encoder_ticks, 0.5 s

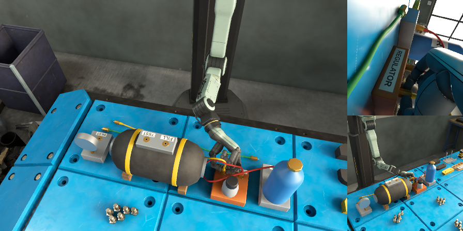R joints 16 14 94 50 -49 -118, 769 -73 853, 87 -27 -41, 34 93 12, 1, tips 20 42 128, 25 70 131, 8 54 75, -14 52 67. Torso joints 545. Base. Camera 1201 -238 1790, -60 -1 -80, 2 100 -3
2230,2211,3122,2615,1486,706,1,20,42,128,25,70,131,8,54,75,-14,52,67,545,0,0,2048

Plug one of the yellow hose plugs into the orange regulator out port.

2230,2210,3125,2610,1485,709,0,26,67,113,30,44,114,8,54,75,-14,52,67,545,0,0,2048
